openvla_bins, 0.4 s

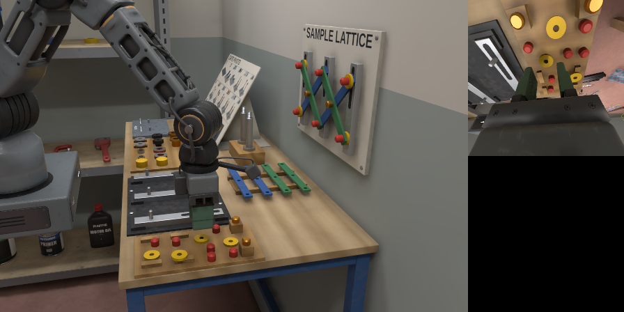R -64 118 781, -1 94 35, 23 34 -91, 37. Base. Camera 440, 0 -94 -34

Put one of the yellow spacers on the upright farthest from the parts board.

128 130 128 128 128 128 101 128 128 128
